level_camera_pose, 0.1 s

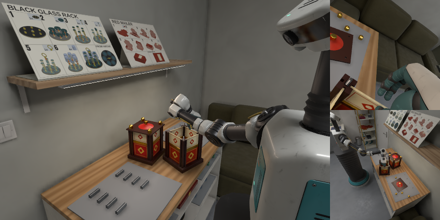R 175 493 1089, 3 100 2, 80 -4 61, 16, tips 15 32 125, 23 63 126, 6 63 125, -10 40 65, -21 39 59. Base. Camera 724, 0 33 94, 100 0 0
R544623522503600502580496561016t500500500i500500500m500500500r500500500l500500500 B500500500

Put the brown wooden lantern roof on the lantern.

R542616518503600502579496561039t500488500i500511500m500511500l501500500
